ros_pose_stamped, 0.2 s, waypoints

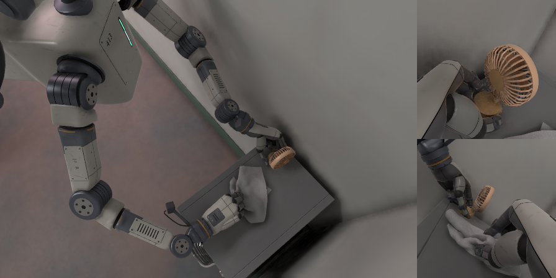R 450 -309 24, 47 49 -73, 54 50 68, 0, tips 17 37 125, 16 56 127, 6 45 63, -10 43 56, -22 42 51. L 556 -173 15, 34 -69 -63, -92 -39 -7, 21, tips 17 -22 124, 15 -72 125, 6 -45 63, -10 -43 56, -22 -41 51. Camera 440 -467 855, -12 38 -92, 99 13 -7
right_pose: {position: {x: 0.4499, y: -0.3094, z: 0.0240}, orientation: {x: 0.368, y: 0.855, z: 0.341, w: 0.130}}
right_gripper: {position: 0.0000}
right_thumb: {thumb_x: 0.0166, thumb_y: 0.0369, thumb_z: 0.1252}
right_index: {index_x: 0.0160, index_y: 0.0555, index_z: 0.1266}
right_middle: {middle_x: 0.0062, middle_y: 0.0448, middle_z: 0.0628}
right_ring: {ring_x: -0.0105, ring_y: 0.0429, ring_z: 0.0558}
right_little: {little_x: -0.0220, little_y: 0.0420, little_z: 0.0508}
left_pose: {position: {x: 0.5560, y: -0.1731, z: 0.0152}, orientation: {x: 0.745, y: -0.512, z: 0.373, w: 0.209}}
left_gripper: {position: 0.0212}
left_thumb: {thumb_x: 0.0175, thumb_y: -0.0221, thumb_z: 0.1244}
left_index: {index_x: 0.0150, index_y: -0.0718, index_z: 0.1253}
left_middle: {middle_x: 0.0064, middle_y: -0.0449, middle_z: 0.0628}
left_ring: {ring_x: -0.0105, ring_y: -0.0426, ring_z: 0.0558}
left_little: {little_x: -0.0219, little_y: -0.0415, little_z: 0.0512}

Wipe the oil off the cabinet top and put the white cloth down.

right_pose: {position: {x: 0.4574, y: -0.3148, z: 0.0219}, orientation: {x: 0.370, y: 0.856, z: 0.338, w: 0.130}}
right_thumb: {thumb_x: 0.0203, thumb_y: 0.0791, thumb_z: 0.1019}
right_index: {index_x: 0.0251, index_y: 0.0128, index_z: 0.1005}
right_middle: {middle_x: 0.0062, middle_y: 0.0446, middle_z: 0.0625}
right_ring: {ring_x: -0.0107, ring_y: 0.0432, ring_z: 0.0556}
right_little: {little_x: -0.0216, little_y: 0.0420, little_z: 0.0508}
left_pose: {position: {x: 0.5560, y: -0.1731, z: 0.0132}, orientation: {x: 0.746, y: -0.512, z: 0.371, w: 0.209}}
left_gripper: {position: 0.0064}
left_thumb: {thumb_x: 0.0191, thumb_y: -0.0558, thumb_z: 0.1125}
left_index: {index_x: 0.0197, index_y: -0.0388, index_z: 0.1132}
left_middle: {middle_x: 0.0064, middle_y: -0.0449, middle_z: 0.0627}
left_ring: {ring_x: -0.0107, ring_y: -0.0428, ring_z: 0.0554}
left_little: {little_x: -0.0211, little_y: -0.0406, little_z: 0.0520}
